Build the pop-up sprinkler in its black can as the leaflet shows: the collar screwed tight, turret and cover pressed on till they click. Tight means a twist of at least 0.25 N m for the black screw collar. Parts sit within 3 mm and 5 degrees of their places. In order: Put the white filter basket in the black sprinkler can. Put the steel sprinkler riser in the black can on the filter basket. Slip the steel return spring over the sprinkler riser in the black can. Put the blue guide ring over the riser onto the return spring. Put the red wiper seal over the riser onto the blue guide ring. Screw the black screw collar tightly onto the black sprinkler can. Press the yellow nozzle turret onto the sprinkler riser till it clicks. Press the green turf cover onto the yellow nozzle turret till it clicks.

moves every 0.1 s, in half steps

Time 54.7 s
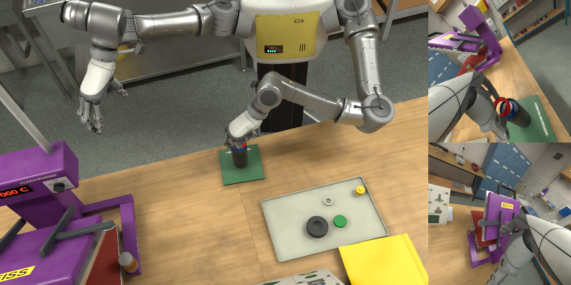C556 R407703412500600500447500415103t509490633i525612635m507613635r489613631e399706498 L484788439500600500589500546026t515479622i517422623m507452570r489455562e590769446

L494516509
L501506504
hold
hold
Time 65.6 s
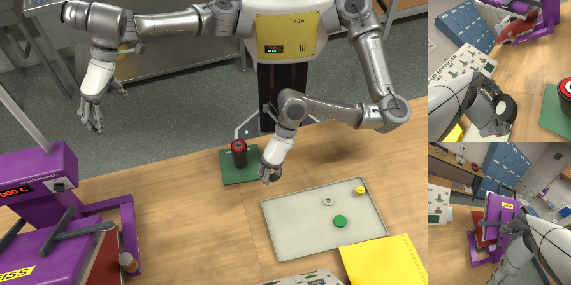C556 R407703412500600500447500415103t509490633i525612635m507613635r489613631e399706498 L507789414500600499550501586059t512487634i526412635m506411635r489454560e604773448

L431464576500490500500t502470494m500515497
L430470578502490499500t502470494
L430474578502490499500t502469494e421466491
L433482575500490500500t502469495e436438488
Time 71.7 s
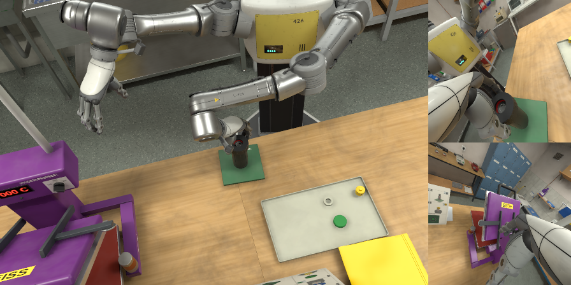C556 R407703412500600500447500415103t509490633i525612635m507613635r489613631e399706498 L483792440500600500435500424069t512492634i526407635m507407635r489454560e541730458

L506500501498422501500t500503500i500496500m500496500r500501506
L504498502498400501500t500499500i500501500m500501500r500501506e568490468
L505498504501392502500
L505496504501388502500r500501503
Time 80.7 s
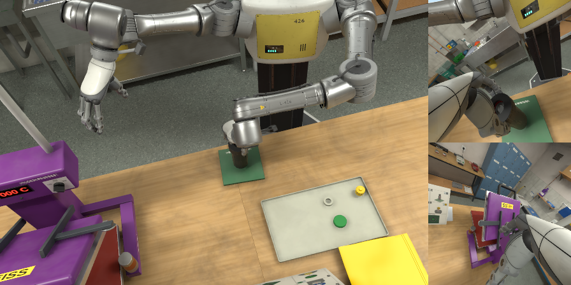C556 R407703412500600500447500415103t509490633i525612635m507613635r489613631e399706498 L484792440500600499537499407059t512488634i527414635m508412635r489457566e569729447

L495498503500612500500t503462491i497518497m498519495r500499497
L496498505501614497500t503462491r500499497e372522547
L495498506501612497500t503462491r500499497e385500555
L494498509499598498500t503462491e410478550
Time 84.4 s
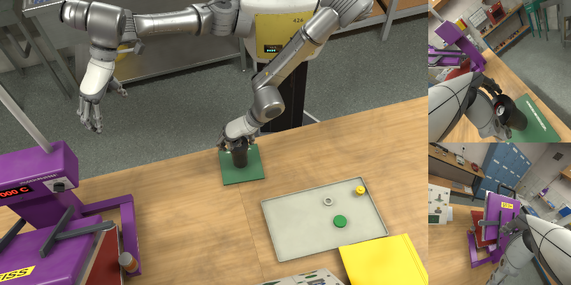C556 R407703412500600500447500415103t509490633i525612635m507613635r489613631e399706497 L483792440500600500599500516077t511496634i526403636m506403636r489457571e563680472

hold
hold
Lt500497500i500502500m500503500
L502498503500502500500t501495500i500504500m500505500
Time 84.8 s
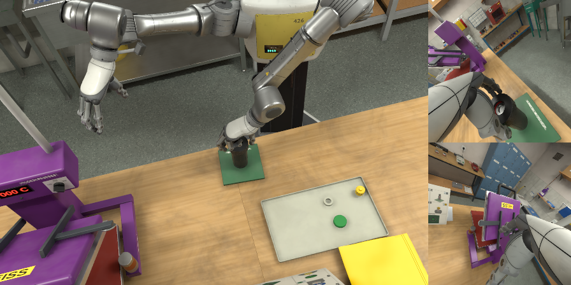C556 R407703412500600500447500415103t509490633i525612635m507613635r489613631e399706498 L483792440500600500599500516076t511495634i526403636m506403636r489457571e562680472

Li500504500
L506498501500502500500t501496500i500504500m500505500
Lt501496500i500505500m500505500
L501498504500504500500t501496500m500505500
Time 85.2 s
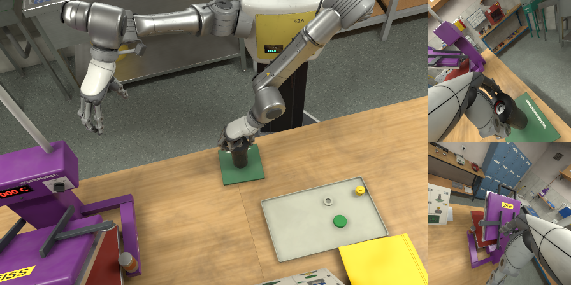C556 R407703412500600500447500415103t509490633i525612635m507613635r489613631e399706497 L483792440500600500599500515065t512490634i526409636m506410636r489457571e563680472

L499500506500516500500t501495500i500505500m500501500
L501502504500532500500t500501500i500505500
L501502502500558500500t500499500i500505500
L502500499500582500500i499500500e602676386
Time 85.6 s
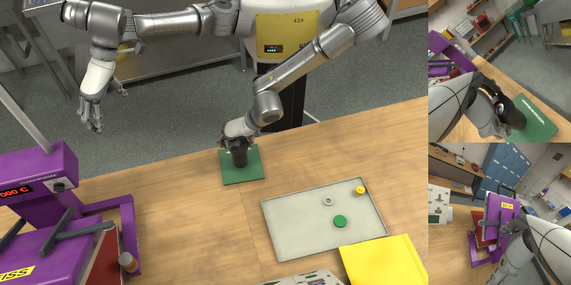C556 R407702412500600500447500415103t509490633i525612635m507613635r489613631e399706497 L482793441501600500600499490064t512493634i526414636m506410636r489457571e575692459

L506498491501594502500t501485500i499504500m500506499r500500499e555684411
L503498498501600502500t502471497i499511498m500513497r500500497e494656446
L499498503503602501500t503462492i499520496m500518495
L499498506503602501500t502465493i498522496r500500497e417590492
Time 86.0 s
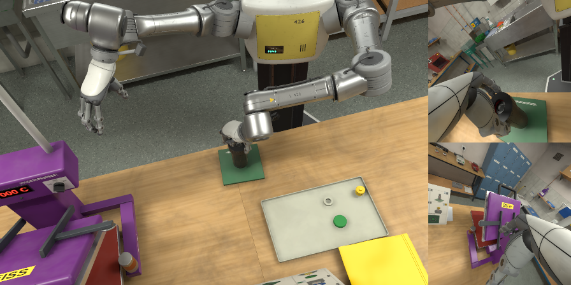C556 R407703412500600500447500415103t509490633i525612635m507613635r489613631e399706498 L483793440500600499569499428059t512488634i526413635m507413635r489456569e578724447

L501496504503602501500t503464492i498522496m500518495r500500497
L502496506502602499500t503464492r500500497e384540522
L501496504502600499500t503464492r500500497e381518536
L501496504499602498500t502464492r500499497
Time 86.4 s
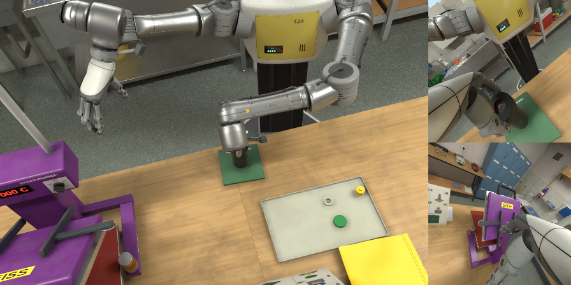C556 R407703412500600500447500415103t509490633i525612635m507613635r489613631e399706498 L483793440499600500504500400058t512487634i527413635m507413635r489456565e558732450

L502496506499602498500t502464492m499518496r500499497e392506545
L502496506501600497500t502464492r500499497e401488551
L501496504501588497500t502464492r500499498
L501496504499564498500t502464492e450492530
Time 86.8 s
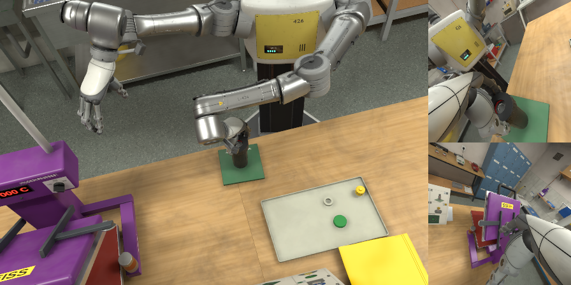C556 R407703412500600500447500415103t509490633i525612635m507613635r489613631e399706497 L483793440499600500439500421058t512487634i527413635m506413635r489455561e542731457

L501496504499534498500t502464492r500498499
L501496504499512498500t502464492
Lt502464492i497522496
Lt502464492
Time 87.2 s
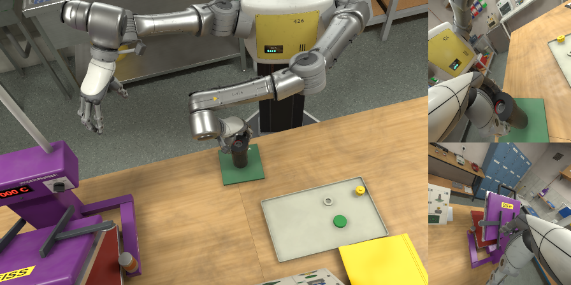C556 R407703412500600500447500415103t509490633i525612635m507613635r489613631e399706497 L483793440500600500427500431058t512487634i526413635m506413635r489453560e540730459

Lt501471495i498518498m500514497
Lt500489499i499507499m500506499
L501496504500498500500t500501500i501500500m500500501
Lm500499500
L501496504500498500500i500499500
Lt500501500m500500499
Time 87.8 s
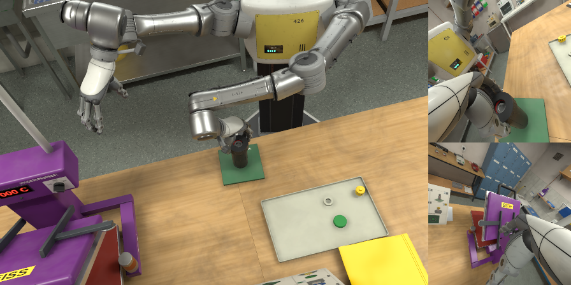C556 R407703412500600500447500415103t509490633i525612635m507613635r489613631e399706498 L483793440500600500428500430063t512489634i527411636m507411636r489453560e539730459

L502496503500496500500t500502500i499498500m500498500
L503496505500486500500t499505500i499495500m500494500r500501503
L503496505500470500500t499507500i499490500m500491500r500501505
L504498502500442500500t499505500i499493500m500494500r500501506
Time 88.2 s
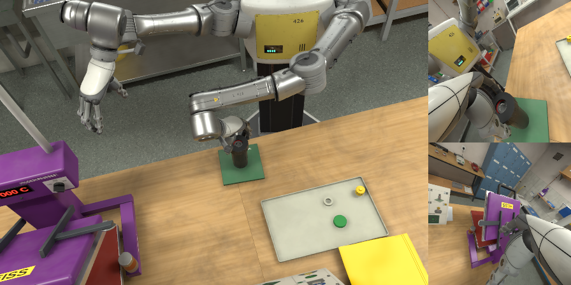C556 R407703412500600500447500415103t509490633i525612635m507613635r489613631e399706497 L482792440500600500436500423073t511494634i526405636m507405636r489454563e540730458

L506498501498416501500t500502500i499498500r500501506e541496474
L506498501498402501500r500502505
L504496502501398502500t500499500r500502504
L504496502502396503500
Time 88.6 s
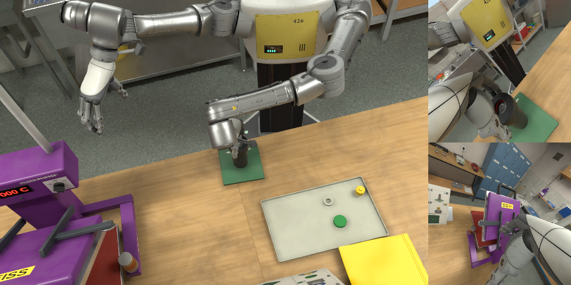C556 R407703412500600500447500415103t509490633i525612635m507613635r489613631e399706498 L483793440501600499497499400077t511496634i525402636m507402636r489456570e554727452

L504496502502396503500
L504496502499398503500
L502498503499398503500e589448495
L503496505501398504500e570422510
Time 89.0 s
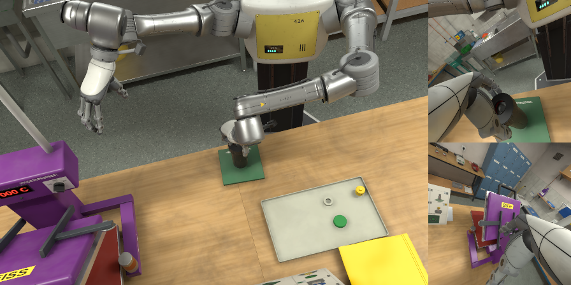C556 R407703412500600500447500415103t509490633i525612635m507613635r489613631e399706498 L483793440502600499566498425077t511496634i525402636m507402636r489457571e575719448

L503496505501396504500
L502498503499396503500
L502498506499400503500
L502496506498414504500
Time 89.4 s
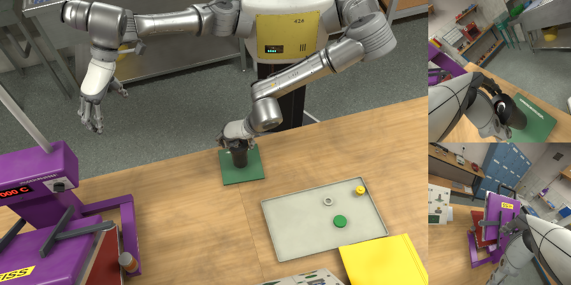C556 R407703412500600500447500415103t509490633i525612635m507613635r489613631e399706498 L482793440501600501599499490077t511495634i525402636m507402636r489457571e574692460

L504496502497432502500
L506496498496458501500
hold
hold
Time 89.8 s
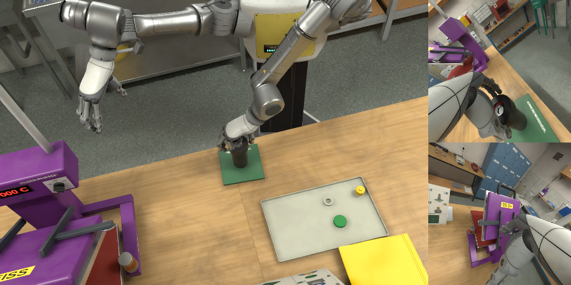C556 R406703412500600500447500415103t509490633i525612635m507613635r489613631e399706497 L482792440500600500597500523077t511495634i525402636m507402636r489457571e558678476

L504500499500500500500
hold
Lt500499500m500501500
Lt501496500i500504500m500505500
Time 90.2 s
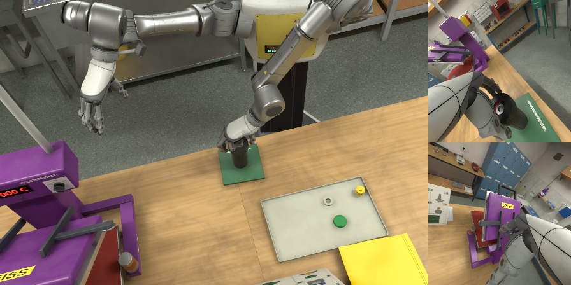C556 R407703411500600500447500415103t509490633i525612635m507613635r489613631e399706497 L483793440500600500597500523077t511495634i525402636m507402636r489457571e558678476

L502498503500502500500
Lt501496500i500504500m500505500
L504498499500502500500t501496500i500504500m500505500
Lt501496500i500504500m500505500
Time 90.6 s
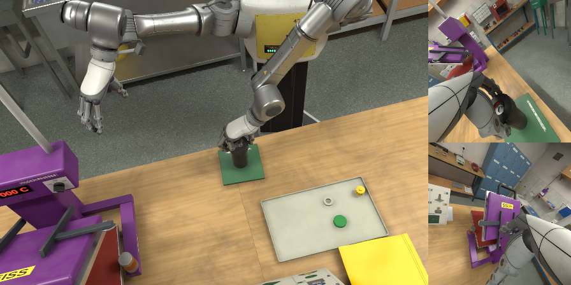C556 R407703412500600500447500415103t509490633i525612635m507613635r489613631e399706497 L483793440500600500598500522068t512491634i525407636m506408636r489457571e558678476

L502498503500504500500t501496500i500504500m500505500
L501500504500516500500t500501500i500504500m500501500
L501502504500530500500i500505500
L501502504500552500500
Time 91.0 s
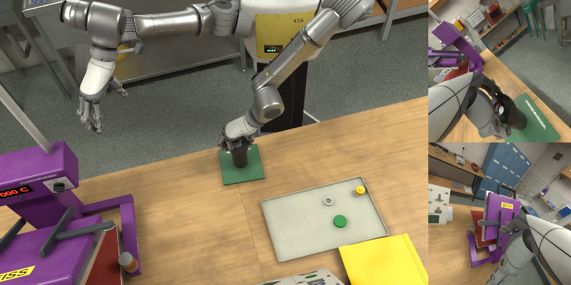C556 R406703412500600500447500415103t509490633i525612635m507613635r489613631e399706498 L482793441501600500599499510064t512492634i525413636m506411636r489457571e565682469

L503500501500574500500i500505500
L505498494499590503500t501489500i500503500m500505499e600698385
L507496493502598503500t502474498i500508499m500511497r500500497e533682424
L503498501503604501500t503463494i499517497m500517496e472644459
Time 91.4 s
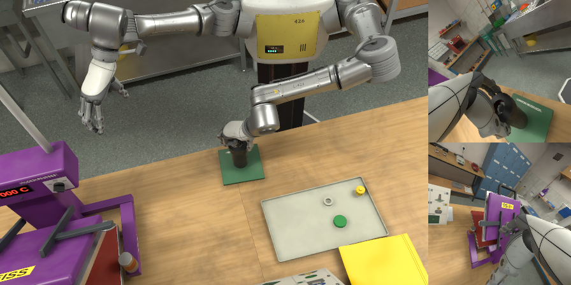C556 R407703411500600500447500415103t509490633i525612635m507613635r489613631e399706498 L483793440500600498592499460061t512490634i526413636m506412636r489457571e583715448

L499498506502606499500t502466494i498522496m500519495r500500497
L499498506502604499500t502465493i497524495m500521495r500500497e402574502
L501498504503606501500t502464493r500500497
L502498503502606499500t503464492m499519495r500500497e378528531
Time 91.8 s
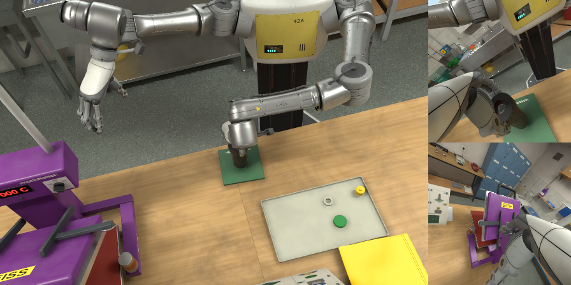C556 R407703412500600500447500415103t509490633i525612635m507613635r489613631e399706498 L483793440499600499529499404058t512488634i526414636m507414635r489457566e567732447

L502496503501604497500t503464492i498522496r500499497e377512541
L501496504501604497500t502464493r500499497e382506547
L501496504499604498500t502464493r500499497e395494548
L501496504499594498500t502464493r500499498e414480547
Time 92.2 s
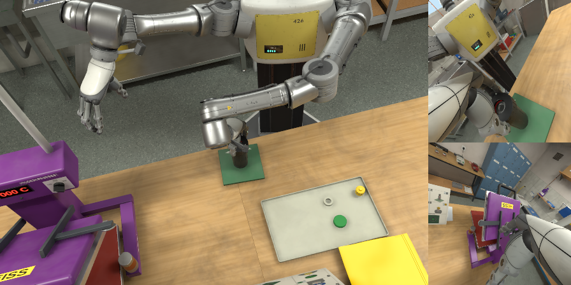C556 R407703412500600500447500415103t509490633i525612635m507613635r489613631e399706497 L483793440499600500456499410058t512488634i526414636m506414636r489456562e546732455

L501496504499576498500t502464492
L501496504499546498500t502464492r500498499
Lt502464492
Lt502464493
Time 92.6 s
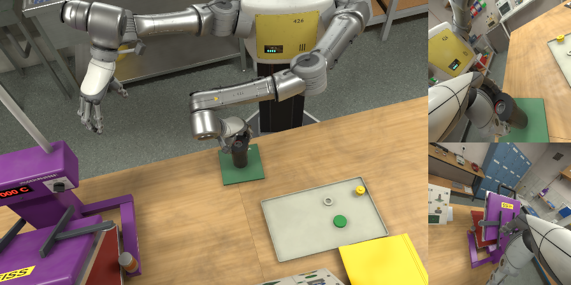C556 R407703412500600500447500415103t509490633i525612635m507613635r489613631e399706497 L483793440499600500427499432058t512488634i526414636m506413636r489453560e540730458

Lt502464493
Lt502466493m500518495
Lt500483498i499511499m500509498
Lt500500499i500499500m499500500
L499496506500498500500t500501500m500499500
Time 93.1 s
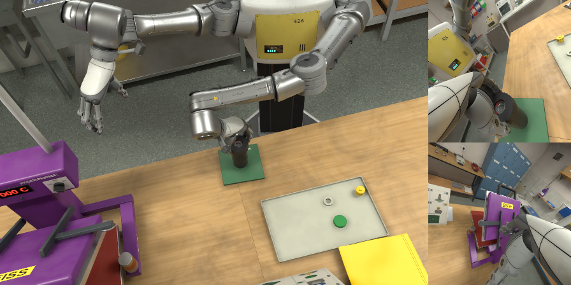C556 R407703412500600500447500415103t509490633i525612635m507613635r489613631e399706498 L483793440500600500427500432061t512489634i526412636m506412636r489453560e540730458

hold
L501496504500498500500t500501500i499500500m501500500
L502498503500498500500t500501500i500499500m500499500
L502498503500490500500t499504500i500496500m500495500r500501501
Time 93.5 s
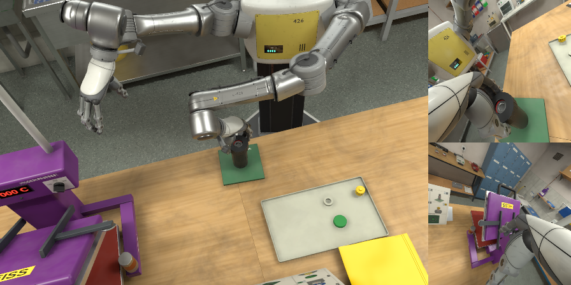C556 R407703412500600500447500415103t509490633i525612635m507613635r489613631e399706498 L483793440500600500429500430064t512491634i526410636m507410636r489453560e540730459

L502496503500476500500t499506500i500492500m500492500r500502505e494500502
L504496502500452500500i499492500r500501506
L504498502500422500500i499496500r500501506e534498482
L504498502500404500500t500501500r500501505
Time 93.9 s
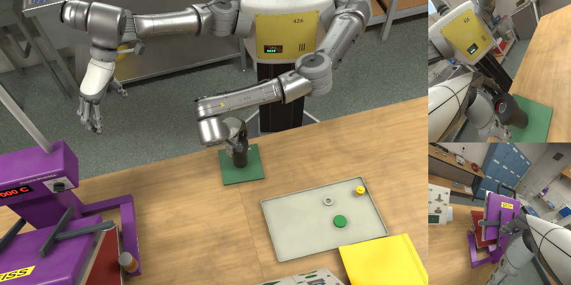C556 R407703412500600500447500415103t509490633i525612635m507613635r489613631e399706497 L482793440501600499465500407077t511496634i525402636m507403636r489455567e544729456

L504496502501400502500t500499500r500502504e578486468
L504496502501398502500t500499500r500501503e596496463
L505496504501396502500
L505498504499398503500e605474476
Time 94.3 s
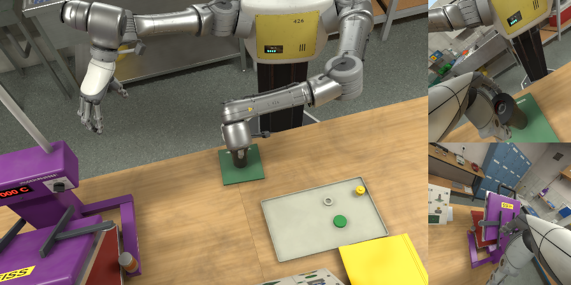C556 R407703412500600500447500415103t509490633i525612635m507613635r489613631e399706498 L483793440502600499537499407077t511495634i525402636m507403636r489457571e563726449

L504496502501398504500
L502496503501408504500e574442502
L503496505501424504500
L502496503499450503500
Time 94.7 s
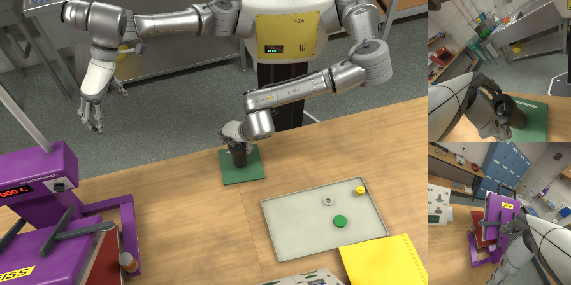C556 R407703412500600500447500415103t509490633i525612635m507613635r489613631e399706498 L483793440501600500584499445077t511495634i525402636m507403636r489457571e579714449

L502496503499478503500
hold
hold
hold
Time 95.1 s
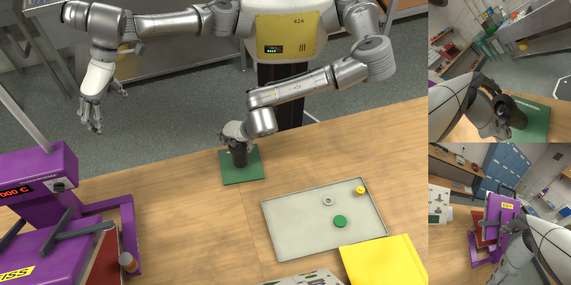C556 R407703412500600500447500415103t509490633i525612635m507613635r489613631e399706498 L483793440500600500586500450077t511495634i525402636m507403636r489457571e581711450

hold
hold
L504498502
hold
hold
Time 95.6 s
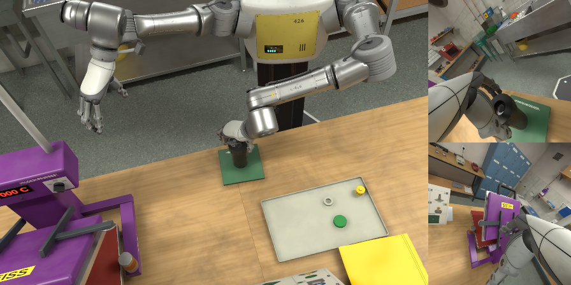C556 R407703412500600500447500415103t509490633i525612635m507613635r489613631e399706498 L483793440500600500586500450077t511495634i525402636m507403636r489457571e581711450

Lt500499500i500498499
Lt501496500i500502499m500504499
L501498502500502500500t501495500i500504500m500505500
Lt501495500i500506500m500505500
L504500502500502500500t501495500i500506500m500505500
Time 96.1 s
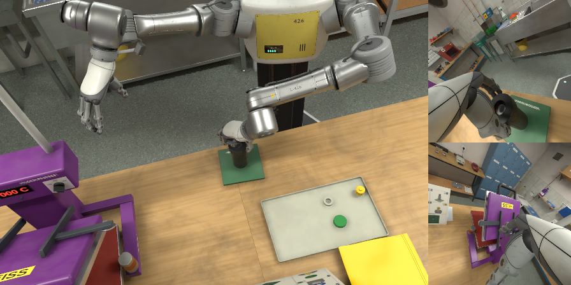C556 R407703412500600500447500415103t509490633i525612635m507613635r489613631e399706498 L483793440500600500586500449068t512491634i525406635m507408636r489457571e581711450

L504498502500502500500t501495500i500505500m500505500
L502498503500504500500t500501500i500506500m500505500
L502500503500516500500i500505500m500500499
L502500503500532500500t501491500i500503500m500503499e480540489
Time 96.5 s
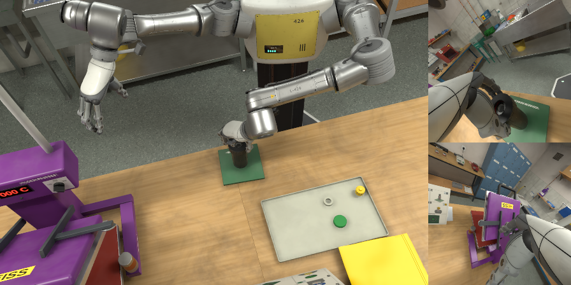C556 R407703412500600500447500415103t509490633i525612635m507613635r489613631e399706498 L483793440500600500583500444064t512491634i525411635m507411635r489457571e580713449

L503502501500560500500t502476497i499508499m500509498r500500497e458560488
L501500502500586500500t503464494i499514499m500516497
L499500503500600500500t503463492i499517498m500518496r500500497e405572502
L499500503500602500500t503462492i498519498m500520496r500500497
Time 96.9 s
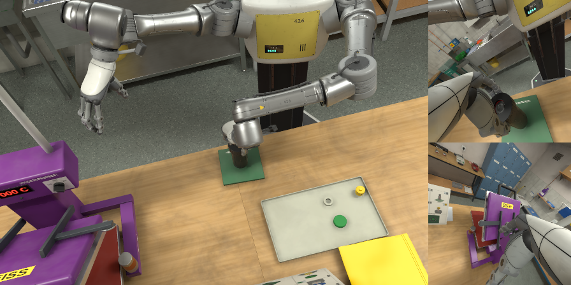C556 R407703412500600500447500415103t509490633i525612635m507613635r489613631e399706498 L483793440499600500541500409059t512487634i526412635m507411635r489457568e569726448

L499500506499602498500t503463492r500500497e384538529
L499500506499602498500t503463492r500500497
L501500504499604498500t503462491r500499497e391518543
L501500504499602498500t503462491r500499497e402496548
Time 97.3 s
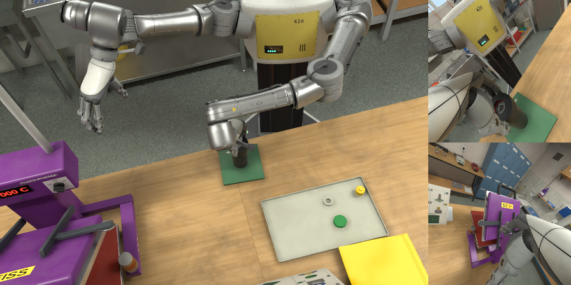C556 R407703412500600500447500415103t509490633i525612635m507613635r489613631e399706498 L483793439499600500468500405059t512487634i526413635m507412635r489456564e549732454

L499500506498586497500t503462491r500499497
L500498507498566497500t503462491r500499498e450498530
L502498506499540498500t503462491m499519495
Lt503462491i498518497r500498499
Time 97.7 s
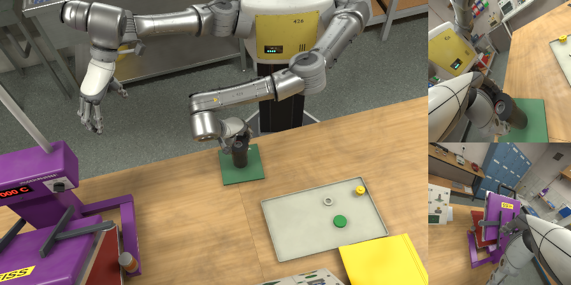C556 R407703412500600500447500415103t509490633i525612635m507613635r489613631e399706497 L483793439500600501428500431059t512487634i526412636m507412635r489455561e540730459

Lt503462491
Lt503462491
Lt502471495i498513498m500514497
Lt501490499i499504499m500505499
L500498507498498501500t500501500i500499500m500499500
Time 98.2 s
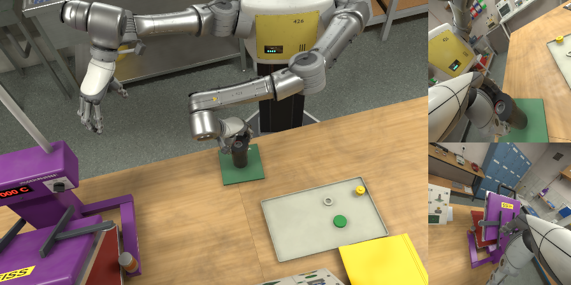C556 R407703412500600500447500415103t509490633i525612635m507613635r489613631e399706498 L483793439500600500427500432061t512488634i526412635m507411635r489453560e539730459

hold
L502498506500498500500i500499500
L501498504500496500500t500499500m500499500
L502498503500494500500t500501500i500497500m500497500
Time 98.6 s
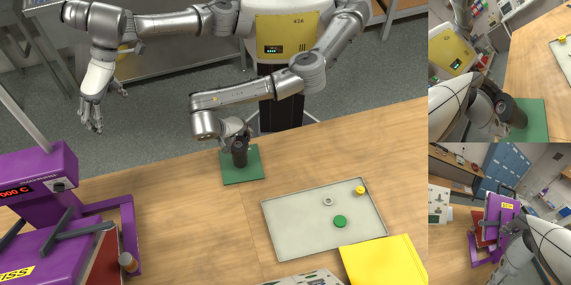C556 R407703412500600500447500415103t509490633i525612635m507613635r489613631e399706498 L483793440500600500429500430064t512490634i526409635m507409635r489453560e539730459

L502498503500486500500t499506500i499494500m500493500r500502503
L504496502500470500500t499509499i499490500m500491500r500503507
L504498502500444500500t499505500i499494500m500495500r500503507
L504498502498422501500t500501500i500499500m500499500r500501506e537494479
